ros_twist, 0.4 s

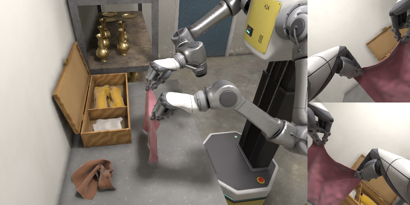R 638 203 253, 55 15 -82, 79 23 57, 0, tips 18 46 135, 17 60 136, 7 48 68, -11 47 60. L 637 385 254, 57 -8 -82, -81 11 -57, 0, tips 18 -45 135, 17 -60 136, 7 -49 67, -11 -47 60. Base. Camera 710 924 742, -9 -78 -61, -99 12 0

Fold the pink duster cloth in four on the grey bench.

right_twist: {linear: {x: 0.000, y: 0.000, z: 0.000}, angular: {x: 0.00, y: 0.00, z: 0.00}}
right_gripper: {position: 0.000}
right_thumb: {thumb_x: 0.000, thumb_y: 0.000, thumb_z: 0.000}
right_index: {index_x: 0.000, index_y: 0.000, index_z: 0.000}
right_middle: {middle_x: 0.000, middle_y: 0.000, middle_z: 0.000}
right_ring: {ring_x: 0.000, ring_y: 0.000, ring_z: 0.000}
left_twist: {linear: {x: 0.000, y: 0.000, z: 0.000}, angular: {x: 0.00, y: 0.00, z: 0.00}}
left_gripper: {position: 0.000}
left_thumb: {thumb_x: 0.000, thumb_y: 0.000, thumb_z: 0.000}
left_index: {index_x: 0.000, index_y: 0.000, index_z: 0.000}
left_middle: {middle_x: 0.000, middle_y: 0.000, middle_z: 0.000}
left_ring: {ring_x: 0.000, ring_y: 0.000, ring_z: 0.000}
cmd_vel: {linear: {x: 0.000, y: 0.000}, angular: {z: 0.000}}
